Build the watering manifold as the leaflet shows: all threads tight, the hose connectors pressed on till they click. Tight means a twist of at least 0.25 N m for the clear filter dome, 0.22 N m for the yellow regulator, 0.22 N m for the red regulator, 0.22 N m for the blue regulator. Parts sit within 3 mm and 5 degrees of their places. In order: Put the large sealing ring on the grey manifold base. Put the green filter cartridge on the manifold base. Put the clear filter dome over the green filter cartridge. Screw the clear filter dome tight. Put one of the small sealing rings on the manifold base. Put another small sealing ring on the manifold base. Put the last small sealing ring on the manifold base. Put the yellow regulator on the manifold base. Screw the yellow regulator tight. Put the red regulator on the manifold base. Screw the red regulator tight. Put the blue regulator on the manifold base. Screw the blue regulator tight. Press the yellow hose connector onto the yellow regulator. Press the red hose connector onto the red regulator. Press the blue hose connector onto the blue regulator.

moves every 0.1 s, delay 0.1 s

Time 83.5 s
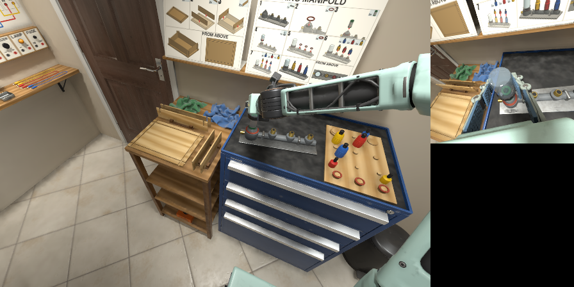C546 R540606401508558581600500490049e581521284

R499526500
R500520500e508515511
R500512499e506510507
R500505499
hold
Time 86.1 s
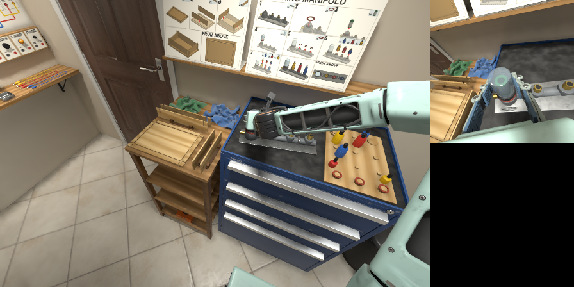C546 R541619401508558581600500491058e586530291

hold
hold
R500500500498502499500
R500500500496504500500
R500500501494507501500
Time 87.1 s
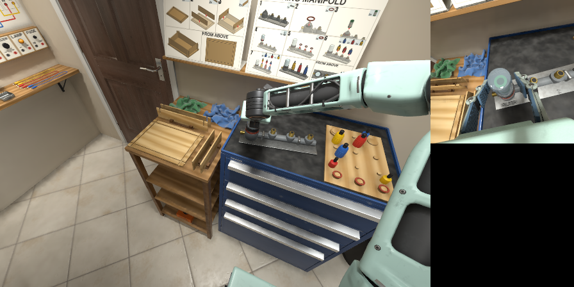C546 R541619402522575562594499467066e574528297

R499500501487513505500
R499500501487512506500
R499499500487510506500
R500498501487510507500
R500498501486509508500
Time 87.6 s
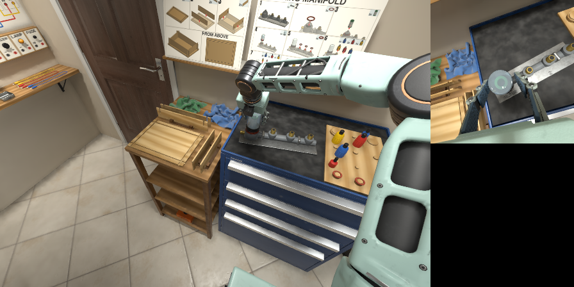C546 R540619402524589539586499450066e571535305

R500498501486507509500
R500497502486505509500
R501496502486505509500
R501497502487504509500
R501497502488503509500
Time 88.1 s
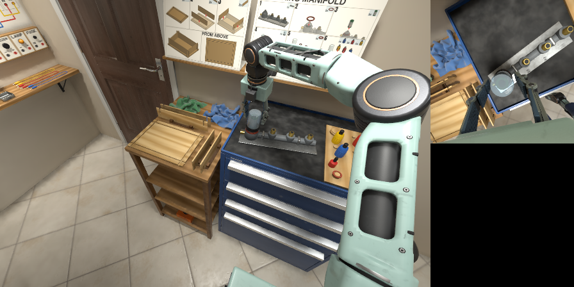C546 R540617402510599511580499440066e567546315

R501497502491502507500
R500499501495501504500
R500499500498501501500
hold
hold
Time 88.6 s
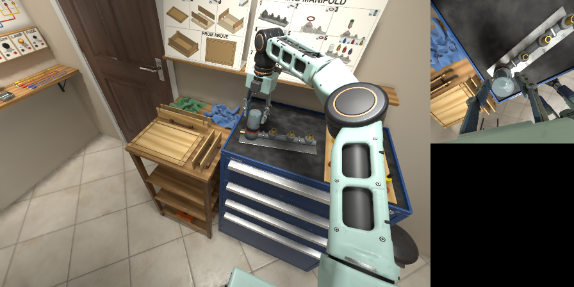C546 R541616403500600499578499438066e563552319

hold
R501500500500500500500
hold
hold
hold
R498500498
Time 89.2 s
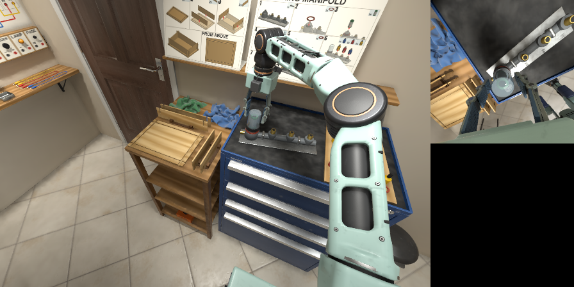C546 R541616403500600499578499438066e563552319

R498500496501500501478
R499500497
R500500499
hold
hold
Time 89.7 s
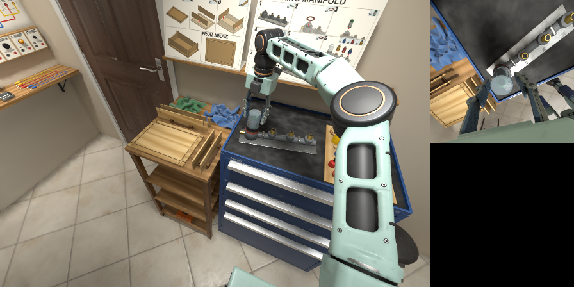C546 R540616402500600500578500438058e565551317

hold
hold
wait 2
R500500500500500500494
R500501500500504500500
R500501500500522499500e500501500
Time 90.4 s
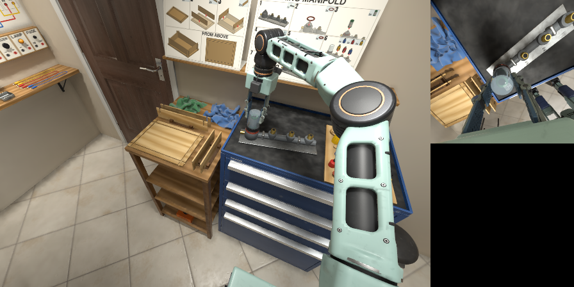C546 R540616402500600500577500436049e565551318

R501501500500542499500
R501501500500552500500
R501501500500554500500
R501501499500554499500
R501501499500553499500e497496499
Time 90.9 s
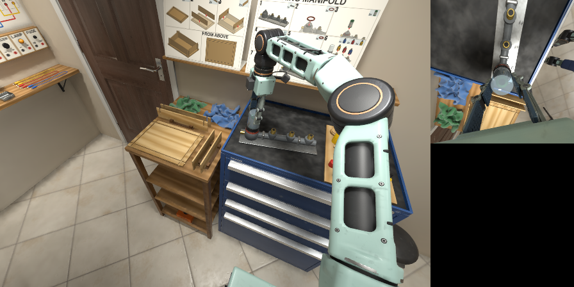C546 R540616402500600500486500401049e563548317

R501501499499553500500
R501501498499554500500
R501501498499554499500
R501501498499553500500
R501501497499554500500e497496499
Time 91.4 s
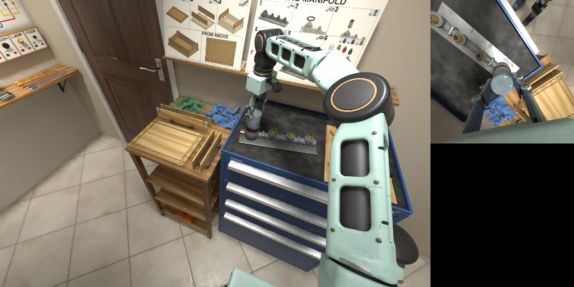C546 R540616402500600501413500451049e560546316

R501501497499553500500
R501501497499554500500
R500501497499553500500
R500501497499553500500e495497499
R500501497499553500500
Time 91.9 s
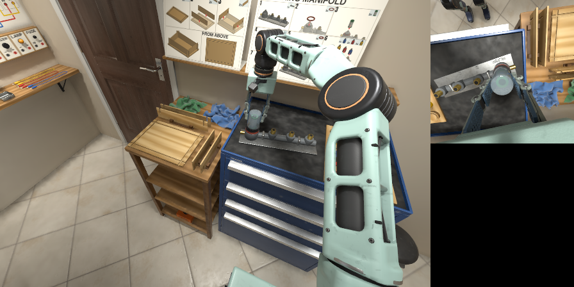C546 R540616402500600501412500548049e558543315

R500501497499553500500
R499501497499553500500
R499501497499553500500e495497499
R499501498499554500500
R499501498499553500500
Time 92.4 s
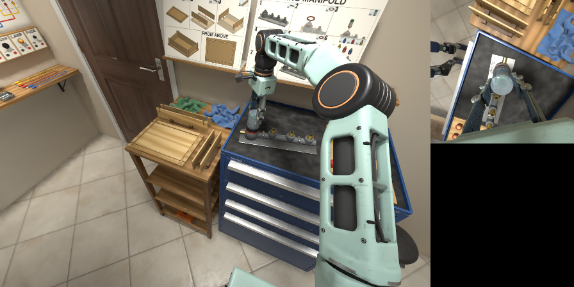C546 R540617402500600501494499600049e554541315

R499501498499554500500
R499501498499553500500
R499501498499552500500e494498500
R499501499499553500500
R500501499499549500500
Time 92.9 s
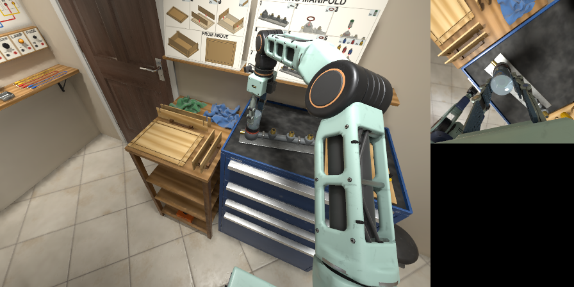C546 R540617402500600500587500550049e550539315

R500500499499531500500
hold
hold
R500500499500500500500
hold
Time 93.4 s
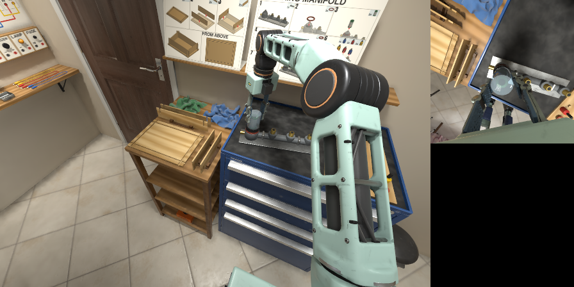C546 R540617402500600501594500533049e549538314

hold
R500500499499500500515
R500500499499500500510
hold
R500500501
R500500501500496500500
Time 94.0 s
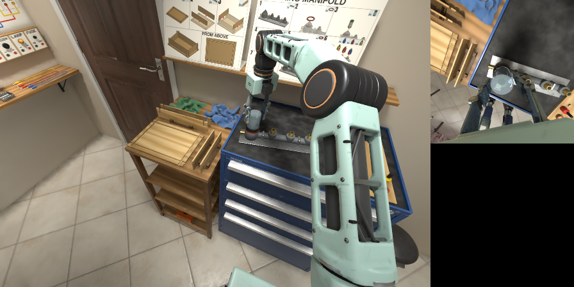C546 R540617402500600500594500533059e548539315

R500500500500477500500
R500500500500456500500
R500500500500447501500e511503500
R500500500500445501500
R501500500500445501500
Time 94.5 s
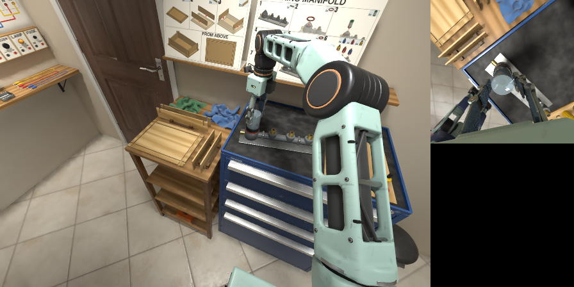C546 R540617402500600500554500584059e552540315

R499500500500446500500
R499500500500445500500
R500500500500445500500e510506501
R501500500500444501500
R500500500500445501500
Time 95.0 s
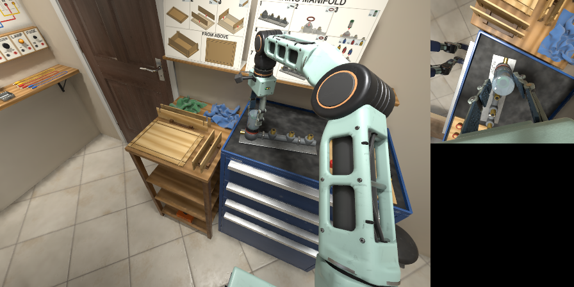C546 R540617402500600500454500589059e556542315

R499500500500446500500
R499500500500446500500
R500500501500445500500
R501500501500445500500e507507503
R500500500500445500500
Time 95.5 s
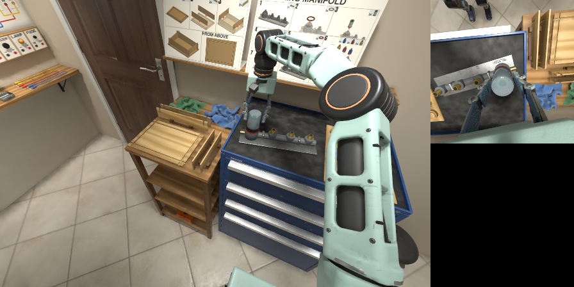C546 R540617402500600500400500506059e559545316

R500500500500445500500
R500500500499445500500
R499500500499444500500
R499500500500445500500e507507502
R500500499500445500500
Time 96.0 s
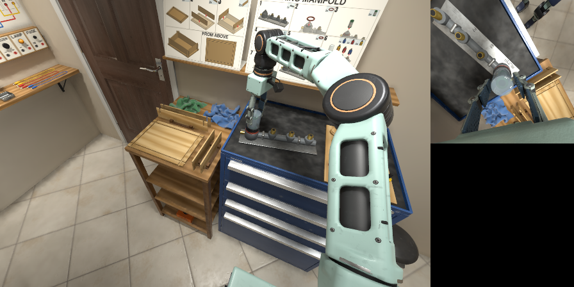C546 R540617402500600500454500411059e562548317

R501501500500445500500
R500500501500445500500
R499500500500445500500
R500500500500445500500e505507502
R500500500500445500500
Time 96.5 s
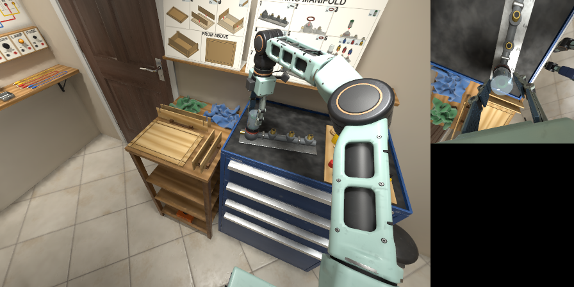C546 R540617402500600500545500411059e565551318

R501500500500445501500
R500500500500445500500
R500500500500449500500
R499500500500469500500
R500500501500490500500
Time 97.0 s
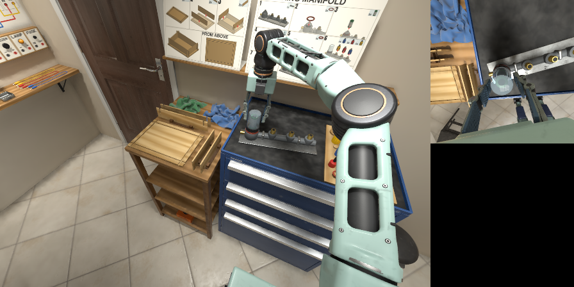C546 R540617402500600500599500488059e566552318

hold
R500500500500500500483
hold
hold
hold
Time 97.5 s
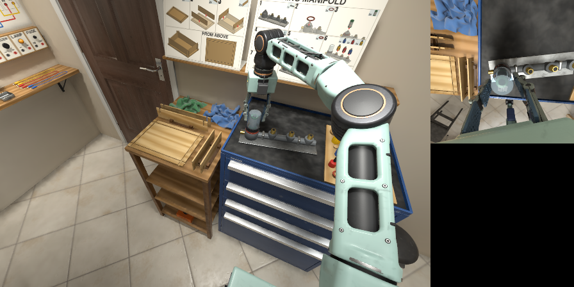C546 R540617402500600500600500492050e566553318

hold
hold
R500500500500504500500e501503501
R500500500500524500490e500501501
R500500500500544500500
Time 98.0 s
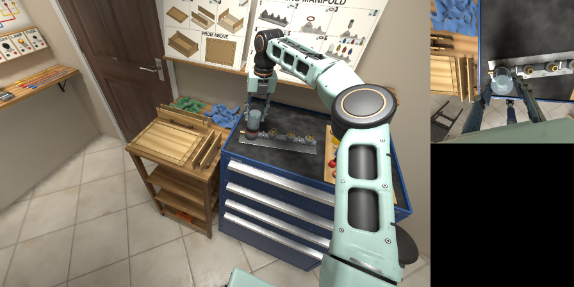C546 R540617402500600500599500485050e566553318

R500500500500553500500
R500500500500555500500
R500500500500555500500e498497499
R500500500500555500500
R501500499500554500500
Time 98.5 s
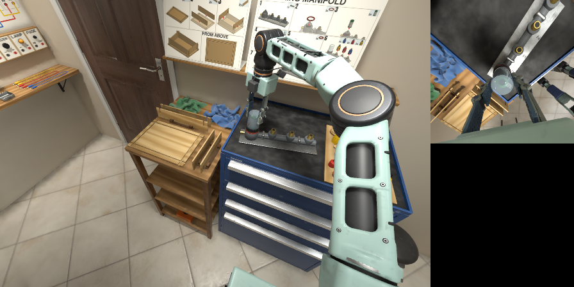C546 R540617402500600500540500408050e564550317

R501500499500555500500
R501500499500556500500
R501500499500556500500e496495500
R501500498500554499500
R501500498499555499500
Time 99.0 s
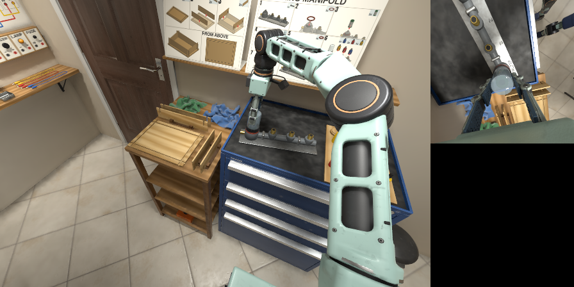C546 R540617402500600500441500419050e562547316

R501500498499556500500e496496499
R501500498499555499500
R500500497499555499500
R500500497499556500500
R500500497499554500500e496497499
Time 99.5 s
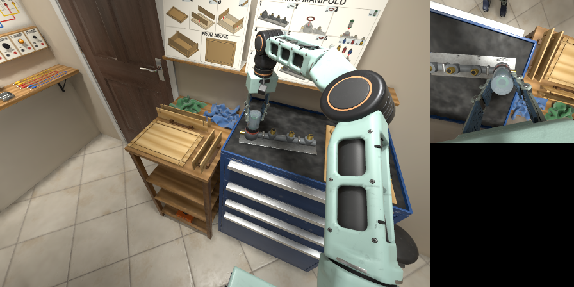C546 R540617402500600501401500511050e558544316

R500500497499555500500
R500500497499555500500
R500500497499555500500
R500500498499555500500
R499500498499555500500e494498500
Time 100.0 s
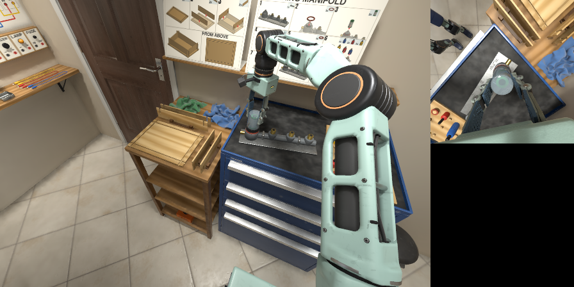C546 R540617402500600501460499592050e555541315

R499500498499555499500
R499500498499555500500
R500500498499555500500
R500500498499555499500
R500500499499555499500e493500501
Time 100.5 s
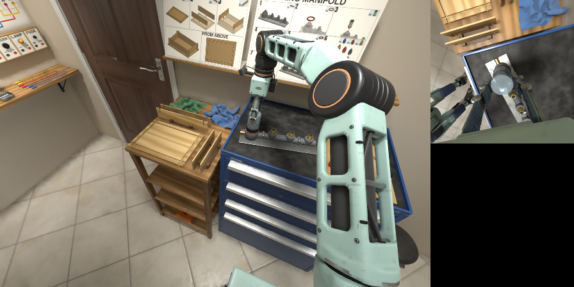C546 R540617402500600501559500581050e551539314

R500499499499551500500
R500499499499532500500
hold
hold
hold
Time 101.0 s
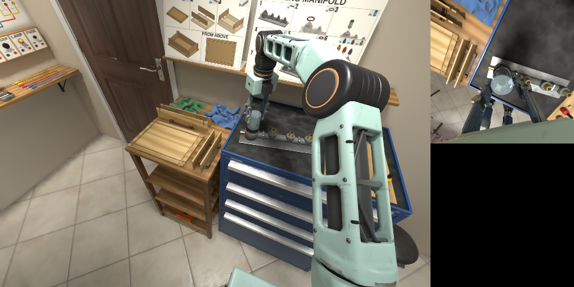C546 R540617402500600501594500533050e549539314

R500499499499500500515
R500499499499500500510
hold
hold
R500501500500487500500
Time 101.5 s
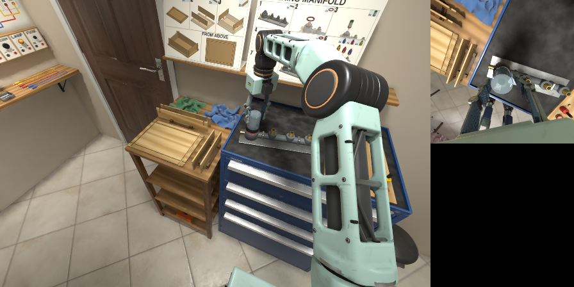C546 R540617402500600500594500533060e549539315

R500501500500465500500
R500500500500450501500
R500500500500446501500
R500500500500445500500e510505501
R500500500500445500500
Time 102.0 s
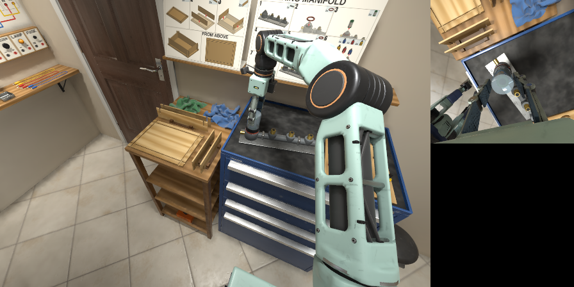C546 R540617402500600500535500593060e553540315

R501500501500445501500
R500500500500445501500
R499500500500446500500
R499500500500446500500
R500500500500445500500e509506502
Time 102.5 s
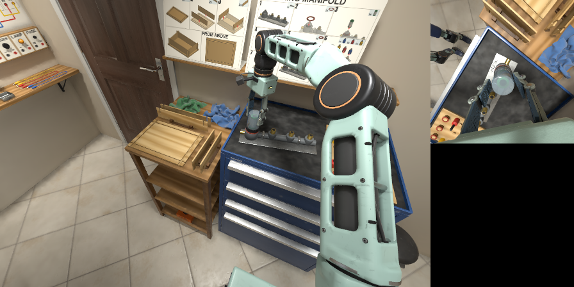C546 R540617402500600500429500571060e556542315

R501500500500445500500
R500500500500445500500
R499500500500445500500
R499500500499445500500
R500500500499445500500
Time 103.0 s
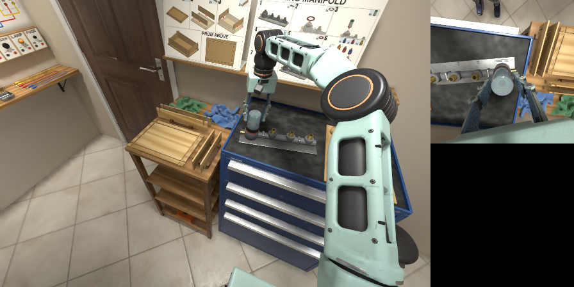C546 R540617402500600500401500485060e559545316

R500500500500444500500e508507502
R500500500500445501500
R501500500500446501500
R500500500500446500500
R500500500500444500500
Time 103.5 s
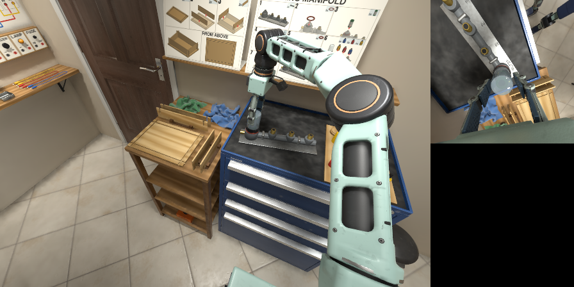C546 R540617402500600500474500403060e563548317

R500500501500444500500
R500500500500446500500e506507502
R499500500500445500500
R500500500500446500500
R500500500500446500500
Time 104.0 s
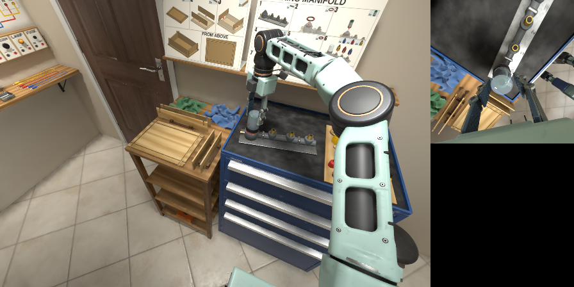C546 R540617402500600500563500422060e565551318

R500500500500445500500
R500500500500444500500e504507502
R500500500500458500500
R500500500500480500500
hold
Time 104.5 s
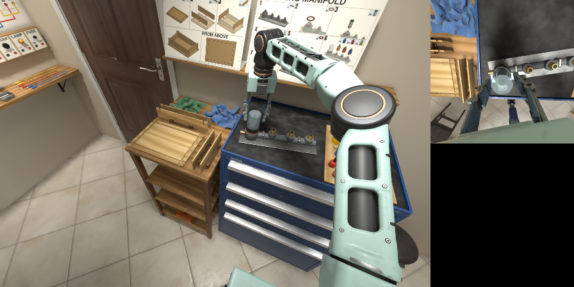C546 R540617402500600500600500491060e566553318

hold
R500500500500501500484
hold
hold
hold
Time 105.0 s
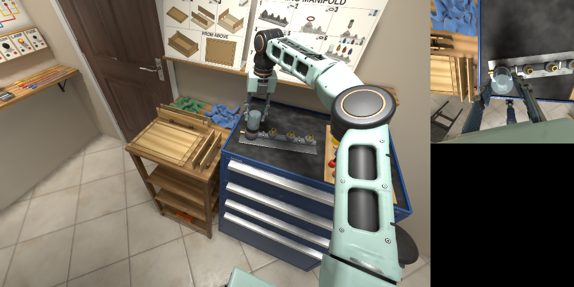C546 R540617402500600500600500491051e566553318

hold
R500500500500500500492
R500500500500512500500
R500500500500534500500
R500500500500550500500
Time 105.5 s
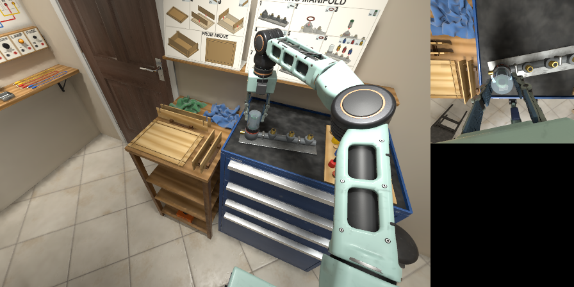C546 R540617402500600500591500458050e566552318

R500500500500555500500e499497499
R500500500500554500500
R500500500500555500500
R501500499500555500500
R501500499500554500500
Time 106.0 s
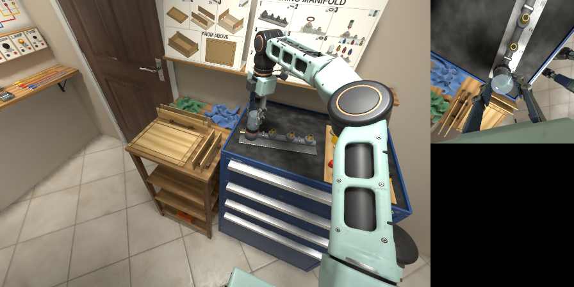C546 R540617402500600500520500402050e564550317

R501500499500555499500e498497498
R501500499500555499500
R501500498500555499500
R501500498500555499500
R501500498500555499500
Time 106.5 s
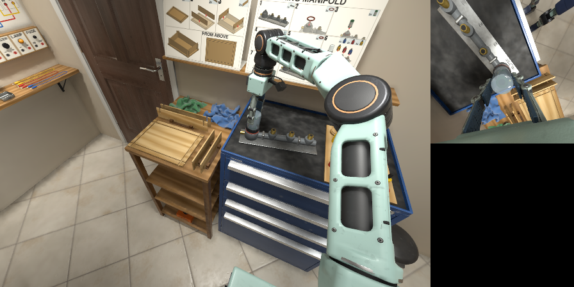C546 R540617402499600500425500434050e561547316

R501500498500555499500
R501500497500554499500e497495498
R500500497499555499500
R500500497499556499500
R500500497499555499500
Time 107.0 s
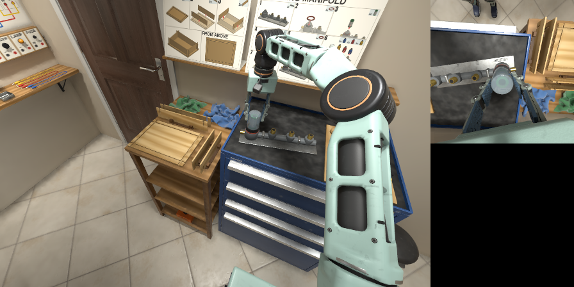C546 R540617402499600501405499533050e558544316

R500500497499554499500
R500500497499555499500e495496499
R500500497499555499500
R499500498499555499500
R499500498499555500500
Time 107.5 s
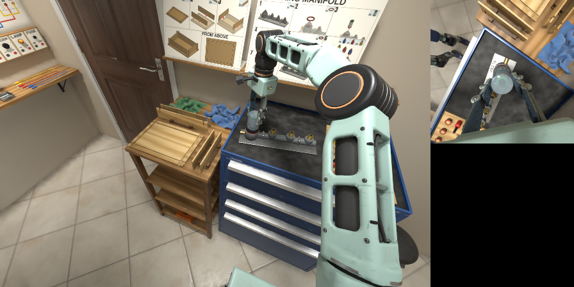C546 R540617402500600501491499600050e555541315

R499500498499554500500
R499500498499554500500e493498500
R499500498499555499500
R500500499499556500500
R500500499499555500500
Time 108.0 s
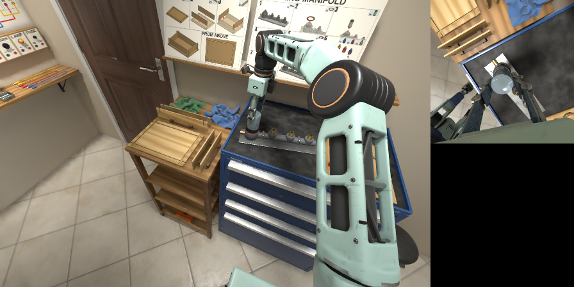C546 R540617402500600501575499567050e551539314

R500500499499543500500
R500500499499520500500
hold
hold
R500500499499500500514
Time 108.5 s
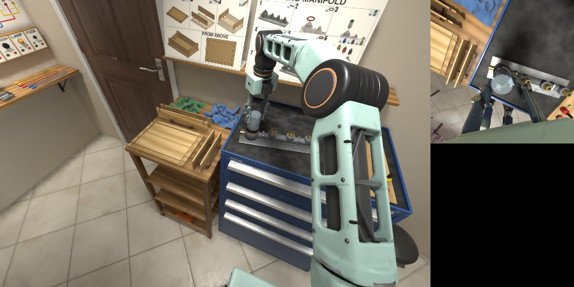C546 R540617402500600501594500533050e548538314

R500500499499500500509
hold
hold
R500500501500496500500
R500500500500477501500e508502500
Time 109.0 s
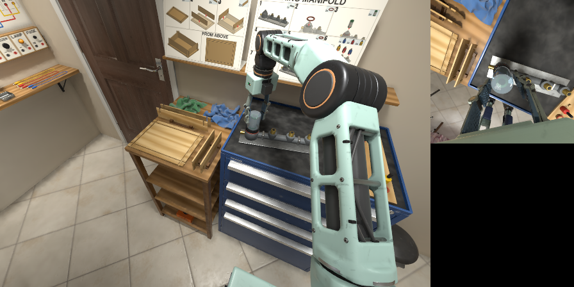C546 R540617402500600500594500535060e548539315

R500500500500456501500
R501500500500447500500
R500500500500445500500
R500500500500445500500
R500500500500445501500e510505501
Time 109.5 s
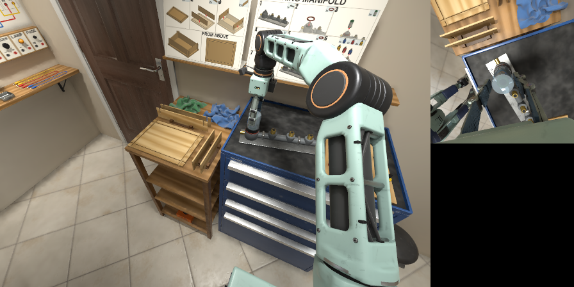C546 R540617402500600500526500597060e552540315

R499500500500445501500
R500500500500445500500
R500500500500445500500
R500500500500445501500
R500500500500445501500e510507503
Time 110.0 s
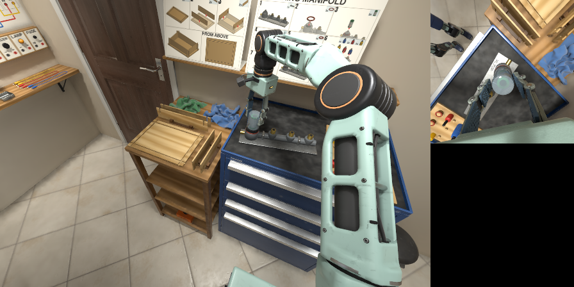C546 R540617402500600500430500571060e557542315

R500500500500445500500
R500500501500445500500
R499500500500444500500
R500499500500445500500
R501500500500445500500
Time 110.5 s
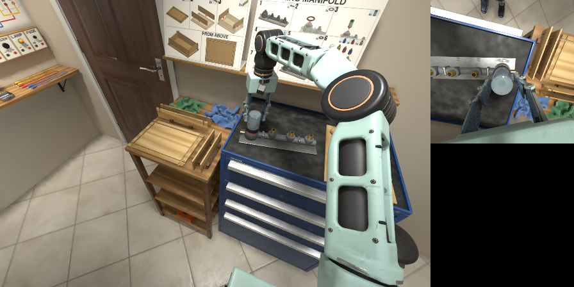C546 R540617402500600500403500474060e560545316

R500500500500445500500e507507502
R500500500500445500500
R500500500500444500500
R500500500500445500500
R499500500500445500500
